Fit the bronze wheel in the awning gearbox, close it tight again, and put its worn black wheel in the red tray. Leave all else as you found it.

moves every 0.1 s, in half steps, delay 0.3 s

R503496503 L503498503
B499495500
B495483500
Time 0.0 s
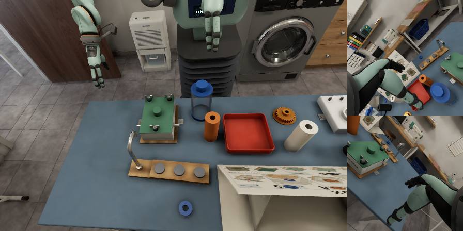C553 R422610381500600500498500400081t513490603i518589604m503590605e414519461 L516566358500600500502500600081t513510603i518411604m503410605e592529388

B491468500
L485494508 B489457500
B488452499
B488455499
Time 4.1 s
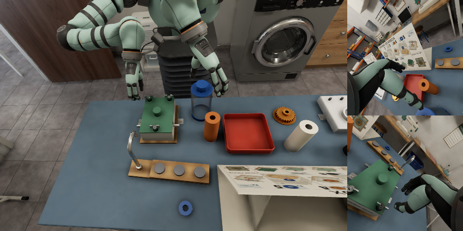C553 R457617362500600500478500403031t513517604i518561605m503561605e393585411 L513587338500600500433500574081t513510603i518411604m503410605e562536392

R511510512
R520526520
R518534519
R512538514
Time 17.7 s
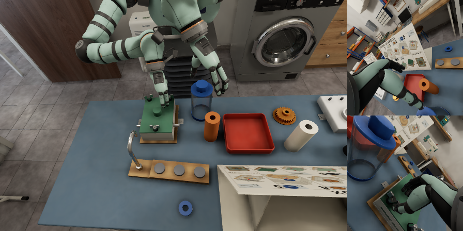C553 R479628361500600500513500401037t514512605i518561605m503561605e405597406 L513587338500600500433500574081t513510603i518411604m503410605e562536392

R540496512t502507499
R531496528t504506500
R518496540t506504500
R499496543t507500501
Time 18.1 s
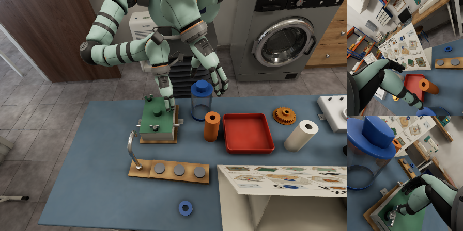C553 R484628357500600500513500401033t507516604i518561605m503561605e411597403 L512587338500600500433500574081t513510603i518411604m503410605e562536392

R482498538t506496501
R467498522t504494501
R461498505t501493501
R465496485t498493501
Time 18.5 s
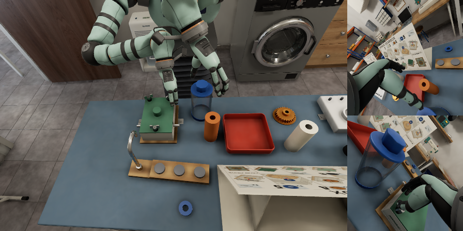C553 R486627364500600500513500401024t513524603i518561605m503561605e412598403 L513587338500600500433500574081t513510603i518411604m503410605e562536392

R476498470
R494498462t494498500
R511496464t493502500
R528496474t494505500
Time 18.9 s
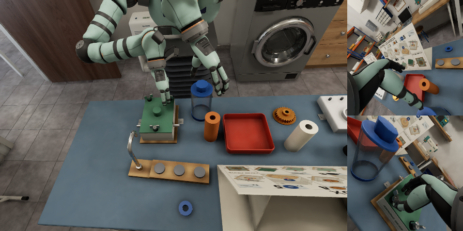C553 R479627363500600500513500401033t518515605i518561605m503561605e406597406 L513587338500600500433500574081t513510603i518411604m503410605e563536392

R539496489t497507499
R539496511t501508499
R533496527t504507499
R519496539t506505500
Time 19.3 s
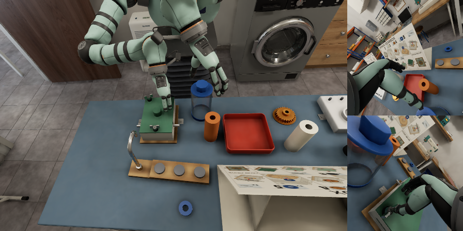C553 R482628357500600501513501401036t509512605i518561605m503561605e409597404 L512587338500600500433500574081t513510603i518411604m503410605e562536392

R502496542t507501501
R484498536t506497501
R467498524t504494501
R461498505t501493501e469506520
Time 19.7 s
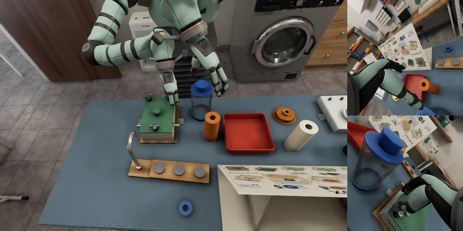C553 R487627362500600500513500401024t510524603i518561605m503561605e413598402 L513587338500600500433500574081t513510603i518411604m503410605e562536392

R464496486t499493501
R476498470t496494501
R491498462t494497500
R511496464t493501500
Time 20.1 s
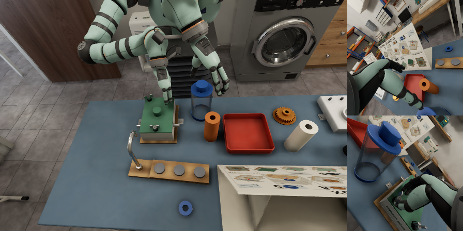C553 R481627365500600500513500401029t519520604i518561605m503561605e407598405 L513587338500600500433500574081t513510603i518411604m503410605e563536392

R528496474t497502499
R538496494t499503499
R539496511
R530496527t501501500
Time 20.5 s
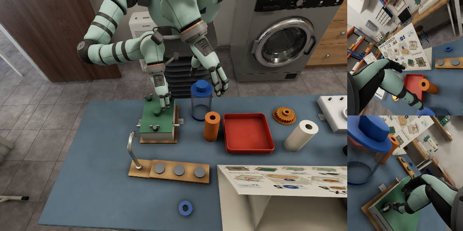C553 R480627357500600501513501401034t512515605i518561605m503561605e407598405 L512587338500600500433500574081t513510603i518411604m503410605e562536392

R516496536
R498496538
R482498535
R471498517
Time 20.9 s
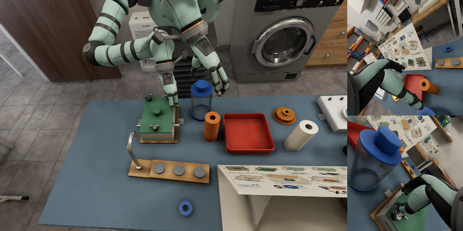C553 R487627360500600500513500401031t513517604i518561605m503561605e413598402 L513587338500600500433500574081t513510603i518411604m503410605e562536392

R467498500
R474496490
R487496488
R495498493
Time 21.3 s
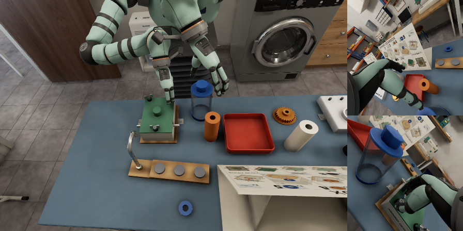C553 R483627365500600500513500401031t513517604i518561605m503561605e409599404 L513587338500600500433500574081t513510603i518411604m503410605e562536392

R500498500
hold
hold
R502482504
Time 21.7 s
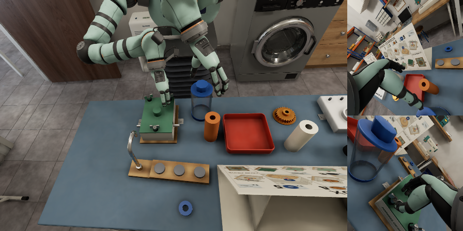C553 R480627363500600500513500401031t513517604i518561605m503561605e406598406 L513587338500600500433500574081t513510603i518411604m503410605e562536392

R502468504500498500500
R498466490500492500500
R494470471500484500500
R489482450500476500500
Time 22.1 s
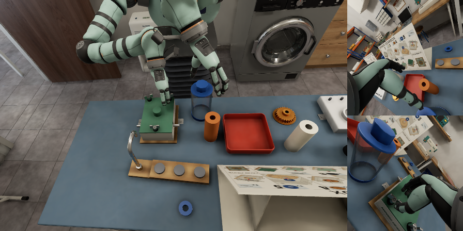C553 R480625363500600500513500401031t513517604i518561605m503561605e406597406 L513587338500600500433500574081t513510603i518411604m503410605e562536392

R485494433500468500500
R485498427499464499500
R485498427499464499500
R485498427497466500500
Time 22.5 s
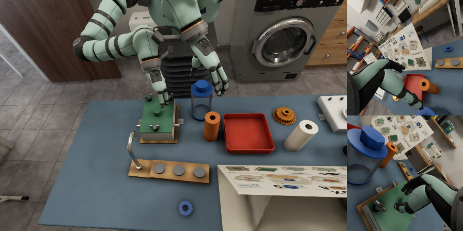C553 R478621354500600501527501404031t513517604i518561605m503561605e405594405 L513587338500600500433500574081t513510603i518411604m503410605e562536392

R485500433497468500500
R489510450499474499500
R494522471499484499500
R498530487
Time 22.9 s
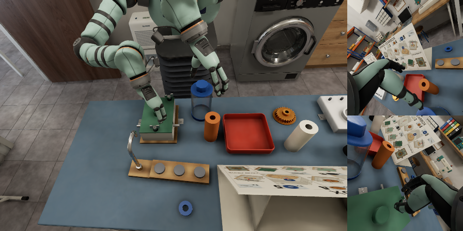C553 R474621338500600501552501414031t513517604i518561605m503561605e406594404 L513587338500600500433500574081t513510603i518411604m503410605e563536392

R500528497
R496516499
R491504495499500501500
R490498493
